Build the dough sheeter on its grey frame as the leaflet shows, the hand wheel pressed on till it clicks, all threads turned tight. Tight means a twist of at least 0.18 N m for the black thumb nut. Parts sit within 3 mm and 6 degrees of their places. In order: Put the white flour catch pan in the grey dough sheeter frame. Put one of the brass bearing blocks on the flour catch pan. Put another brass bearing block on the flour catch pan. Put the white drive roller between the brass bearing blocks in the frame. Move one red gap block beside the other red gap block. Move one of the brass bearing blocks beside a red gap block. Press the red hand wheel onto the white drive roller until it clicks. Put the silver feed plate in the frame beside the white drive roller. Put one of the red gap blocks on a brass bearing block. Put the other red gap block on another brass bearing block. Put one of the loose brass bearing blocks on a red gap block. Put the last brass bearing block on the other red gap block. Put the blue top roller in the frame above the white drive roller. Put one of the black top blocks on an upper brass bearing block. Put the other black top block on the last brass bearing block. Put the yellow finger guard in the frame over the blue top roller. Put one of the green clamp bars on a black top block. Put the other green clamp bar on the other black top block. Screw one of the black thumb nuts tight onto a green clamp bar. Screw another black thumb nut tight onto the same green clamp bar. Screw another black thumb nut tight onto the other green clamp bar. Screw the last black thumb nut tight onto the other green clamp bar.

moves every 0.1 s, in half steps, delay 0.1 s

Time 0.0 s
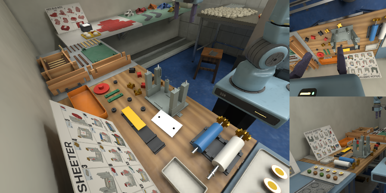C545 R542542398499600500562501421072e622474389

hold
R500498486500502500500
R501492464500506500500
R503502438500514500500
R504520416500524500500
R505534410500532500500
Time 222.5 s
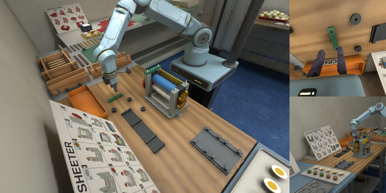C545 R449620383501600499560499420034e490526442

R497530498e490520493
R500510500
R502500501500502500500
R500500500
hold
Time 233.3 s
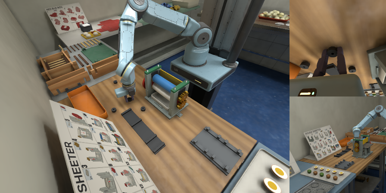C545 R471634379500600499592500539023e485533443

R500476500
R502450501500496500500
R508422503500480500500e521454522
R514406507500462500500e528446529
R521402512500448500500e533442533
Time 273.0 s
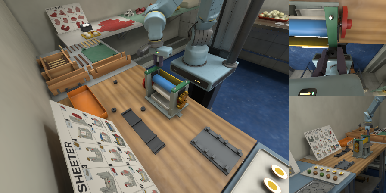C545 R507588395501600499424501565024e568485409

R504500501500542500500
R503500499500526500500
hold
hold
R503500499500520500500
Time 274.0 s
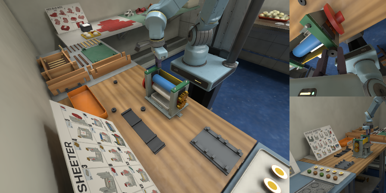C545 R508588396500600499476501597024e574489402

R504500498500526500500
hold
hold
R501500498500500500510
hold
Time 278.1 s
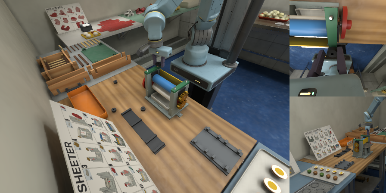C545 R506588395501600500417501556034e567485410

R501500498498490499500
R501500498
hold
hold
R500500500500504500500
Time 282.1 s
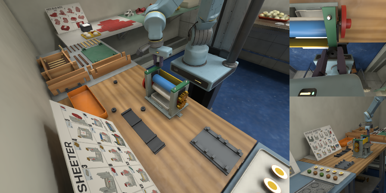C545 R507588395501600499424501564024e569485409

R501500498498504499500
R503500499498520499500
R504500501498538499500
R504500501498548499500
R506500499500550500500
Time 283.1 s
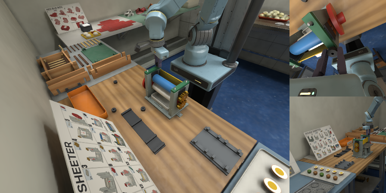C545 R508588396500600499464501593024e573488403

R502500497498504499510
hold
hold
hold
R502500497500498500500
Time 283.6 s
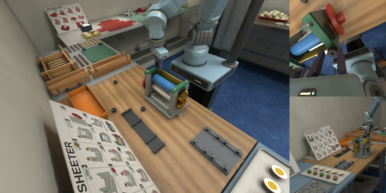C545 R508588396500600498466502594034e573488403

R499500497500478500500
R495500497498452499500
R491500496498432499500
R492500494500420500500
R496500492499426502500
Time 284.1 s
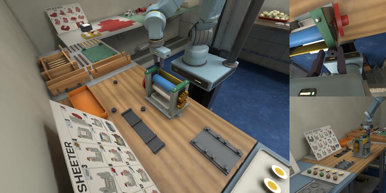C545 R507588395501600499437501577034e570486407

R498500492497440501466
R500500493498468499500
hold
hold
R501500498500500500500
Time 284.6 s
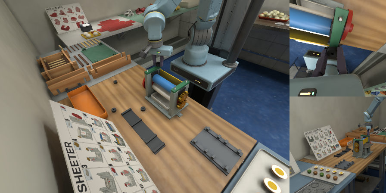C545 R506588394501600499410501543025e566484411

hold
R501500498500504500500
R503500499500520500500
R504500501500538500500
R504500501500550500500
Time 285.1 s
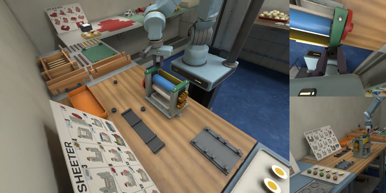C545 R506588394501600499412501547024e567485411

R506500502501554498500
R506500502501552498500
R506500502498548499500
R506500502498530499500
hold
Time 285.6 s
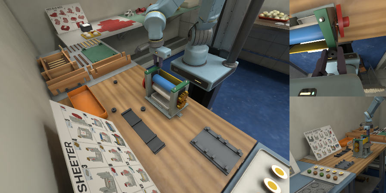C545 R507588395500600499439501579025e570486407

R504500498
hold
R504500498499506497500
R506500499499516497500
R506500499499526497500
R507500500499530497500
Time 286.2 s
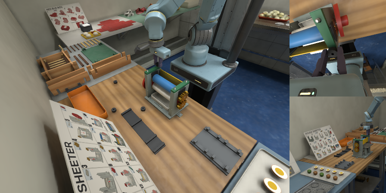C545 R507588395500600499445501584025e571487406

R506500499500528500500
R506500499500518500500
hold
R504500498498504499500
hold
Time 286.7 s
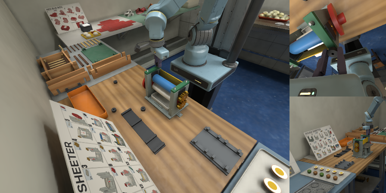C545 R508588396500600499460501592024e573488403

R503500499498502499510
hold
hold
hold
R501500498499498497500
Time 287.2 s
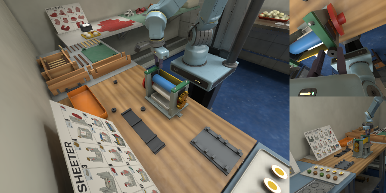C545 R508588396500600499461501592034e573488403

R498500499501478498500
R496500499500452500500
R493500495497430501500
R491500492497420501500
R494500491500426500500
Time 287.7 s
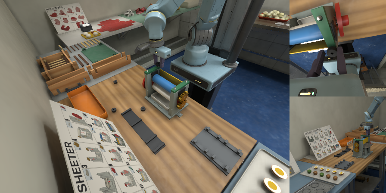C545 R507588396501600499432501574034e570486407

R498500492500442500466
R501500496500468500500
R501500498
hold
hold
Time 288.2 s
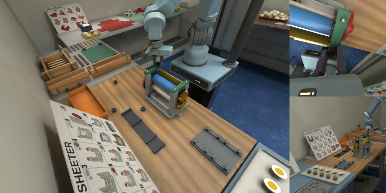C545 R506588394501600500408501538024e566484411

hold
R500500500498504499500
R502500501498518499500
R503500502500536500500
R503500502501546498500
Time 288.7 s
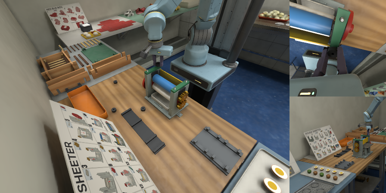C545 R506588394501600499410501543024e567484411

R505500503501552498500
R505500503501550498500
R505500503499546497500
R505500503498532499500
hold
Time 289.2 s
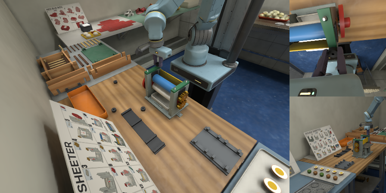C545 R507588395501600499434501575023e570486407

hold
R503500499
R503500499499504497510
hold
hold
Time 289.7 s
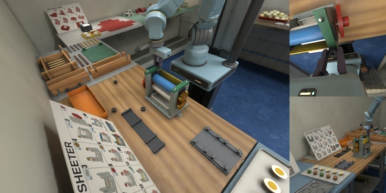C545 R507588395500600499438501579027e570486407

hold
R503498499
R502486501
R502470501500498500500
R500444500500488500500
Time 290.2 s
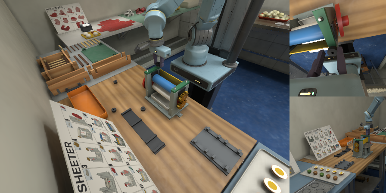C545 R507585396501600499439501579034e571485409

R498426496500474500500
R494432491500454500500
R492444487500434500500
R490456486499426502500
R490462483499426502500
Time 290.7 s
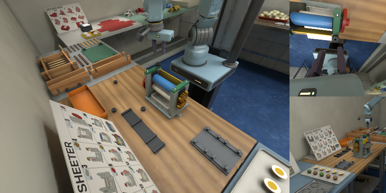C545 R506569393501600499412501548034e572480421

R489466478499426502500
R487472474500428500500
R484482470500426500500
R482492466499426502503
R482506466499428502500
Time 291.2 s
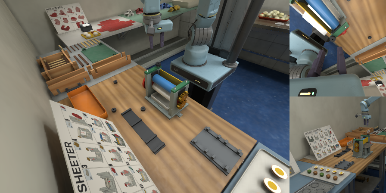C545 R502562386500600499402500479034e569479424

R482518466499426502500
R484526470499426502500
R487530474499424502500
R488534479500426500500
R489538480500426500500
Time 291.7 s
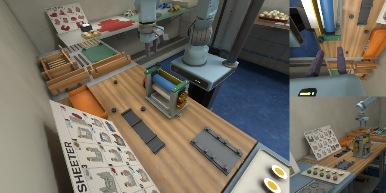C545 R498568378500600499439499420037e563482418

R491538482497426501500
R493536483497424501500
R491538484499426502500
R491540484499426502500
R493538485499428502500
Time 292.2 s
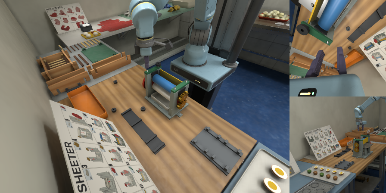C545 R495579373500600499506499400037e555486413

R492538487499428502500
R494540488499426502500
R494540488500424500500
R494538488500426500500
R494540488499426502500
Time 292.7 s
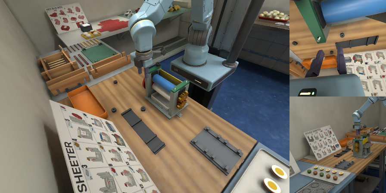C545 R493590370501600499570499429037e547489410

R494540488499428502500
R495542489499426502500
R494540488499428502500
R495538489499428502500e472520491
R495540489499424502500
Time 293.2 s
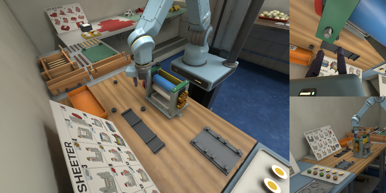C545 R492601367500600499600500491037e538494408

R494542491500426500500
R494540491500428500500
R494542491499428502500
R495548489499426502500
R494556488500430500500
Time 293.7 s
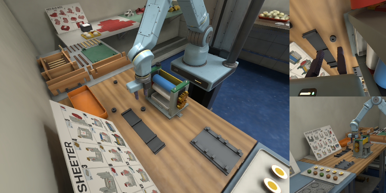C545 R490613364500600499581501558037e528501407

R494558491500454500500
R496552492500478500500
R498532496500492500500
hold
R500500500499500502500
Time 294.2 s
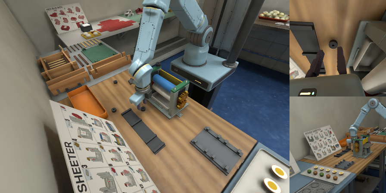C545 R489625362500600500560500580037e520510403

R500498500
hold
hold
hold
R501512498
R502524497
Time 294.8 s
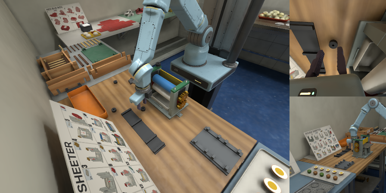C545 R489625362499600499560501580037e520509403

R502532497501502498500
R501532498
R499526497
R499520497500500500463
hold
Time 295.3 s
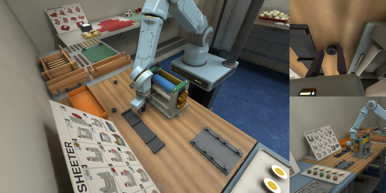C545 R489633361500600500560500580037e517514400

R500502500
hold
hold
hold
R500498500
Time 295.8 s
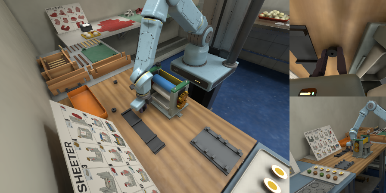C545 R489634361500600500560500580025e517515399

R500480500
R500458500500496500500
R499434502500488500500
R499418504500478500500
R501410506500468500500
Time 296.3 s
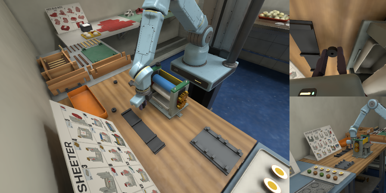C545 R489625361500600500557500582025e519510403

R502410508500460500500
R502410511500456500500e527454545
R505412518501456498500
R506414523501458498500
R504414532500458500500
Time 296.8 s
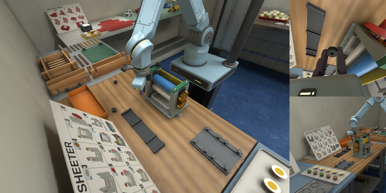C545 R490600364500600499523501597025e526496416

R509420540500456500500
R512430550501456498500
R515454566501460498500
R516482572501468498500
R511512554500480500500
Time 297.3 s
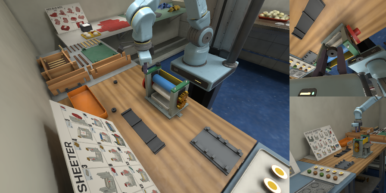C545 R493580377499600499482501598025e536486432

R506530531500492500500
R503524514
hold
hold
hold
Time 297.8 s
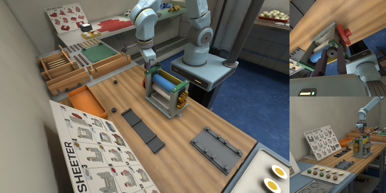C545 R495584385500600499473501596025e538484436

hold
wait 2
R497502498500476500500
R495502497500456500500
R497502498501456498500
R497504498501462498500e470510523
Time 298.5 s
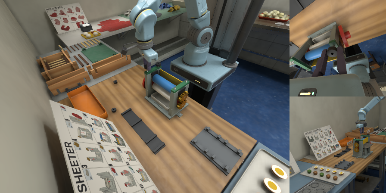C545 R494584385500600499454500589025e536485436

R497504498500466500500e450518541
R496504499498476499500e455518537
R498506499498486499500
R499512497500492500500e484510506
R500516500500498500500e482510505
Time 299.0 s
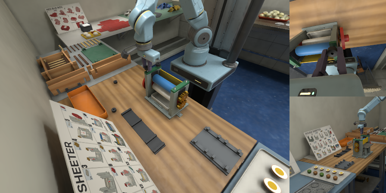C545 R493586384500600499434501575025e527489443

R503514502500526500500e494504498
R507516505502560501500e513494485
R509516504502588501500e527490472
R511516505503602499500
R512514504503610499500
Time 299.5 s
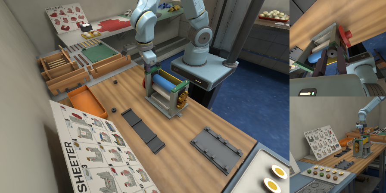C545 R494586385500600498477502597025e529487442

R513514502503608499500
R514514497503606499500
R512514496503608499500
R512514494503608499500
R510514492503606499500
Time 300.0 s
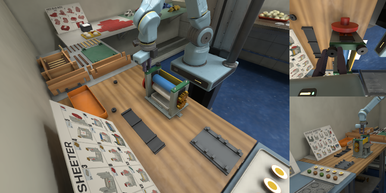C545 R497586384499600499570501571025e537485436

R508514491501606498500
R505514489501606498500
R504514488501608498500
R499508487501610498500
R497502491500612500500
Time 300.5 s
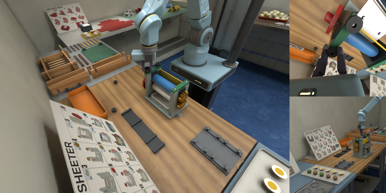C545 R498588381500600500598500479025e541485429

R494502491502610501500
R493502493502610501500
R492502494502612501500
R491502496502616501500
R491502499502614501500
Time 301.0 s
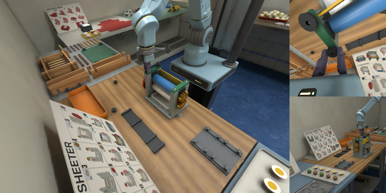C545 R496588379501600500530500404025e543485423

R491502499503618499500
R492502502501618498500
R493502503501616498500
R494502505503618499500
R495502507503618499500
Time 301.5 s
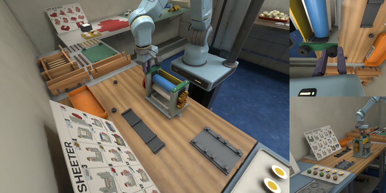C545 R493588380501600500428500431025e546486418

R498502506501616498500
R500502507500616500500
R503502507500618500500
R505502506501616498500
R507502505501618498500
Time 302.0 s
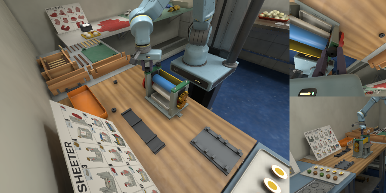C545 R493588384500600499406501533025e551487412

R508502503500614500500
R509502501500606500500
R507502500501596498500e533514462
R506500499500564500500
R502500497502526501500e515508479
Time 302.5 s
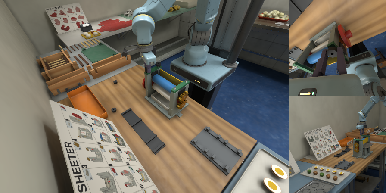C545 R495588385500600499474501596025e559489405

R499500497500506500500
hold
R498500496500500500510
R498500496499500502509
Re506504492
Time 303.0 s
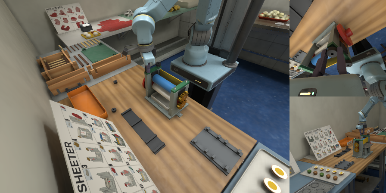C545 R495588385500600500480500598029e560490402

hold
hold
R497500498500478500500e498502499
R492498497500444500500
R489498495497414501500
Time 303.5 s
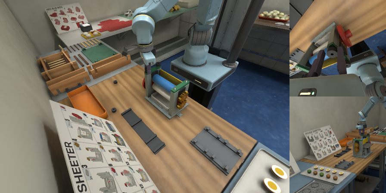C545 R494588385500600500468500595034e561491401

R487498494497394501500
R488498489498386499500
R492498487498384499500
R496498485497386501500
R499500484497384501500
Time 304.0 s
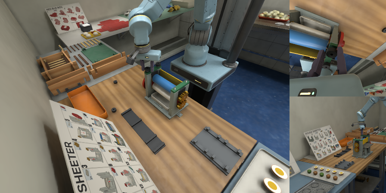C545 R492588383501600499403501522034e553488408

R501500484500384500500
R505500486500384500500
R511500488498384499500
R511500491498384499500
R513500492500384500500
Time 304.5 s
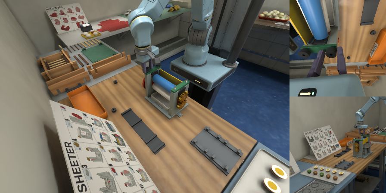C545 R493588379501600500436501423034e548487414

R515500496500382500500
R516500499500384500500
R515500503498386499500
R514500505498384499500
R512500508500386500500
